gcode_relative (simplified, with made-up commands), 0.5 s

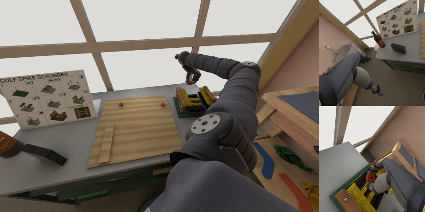R 336 -747 174, 0 0 -100, -45 -89 0, 25, tips 15 25 124, 24 64 125, 7 66 125, -10 43 56, -22 42 51. L 401 303 462, 0 0 -100, -100 0 0, 96, tips 15 12 123, 21 -106 124, 4 -106 125, -13 -107 122, -28 -104 102. Base. Head -52 44. Camera 100 -65 603, 44 -57 -70, -79 -61 0

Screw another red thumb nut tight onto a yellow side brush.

T1 G91 G1 X-82.5 Y-76.4 Z-1.6 A0.0 B-0.1 C-17.2 S10.2
